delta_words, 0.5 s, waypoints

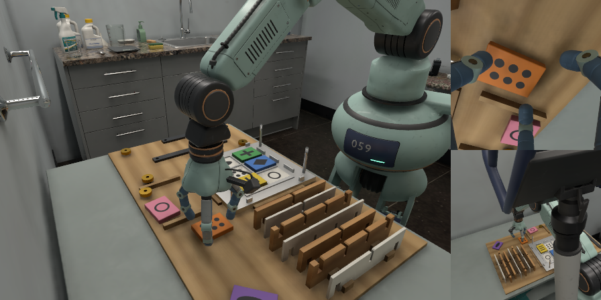R -33 395 450, 1 100 0, -87 1 -49, 76, tips 0 -46 146, 40 23 147, -40 23 147. Base. Camera 446, 0 46 89, 100 1 0

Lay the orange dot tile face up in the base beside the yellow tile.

R right 8 up 5 away 26 ccw 13 open 1t500500500i500500500m500500500 B500500500
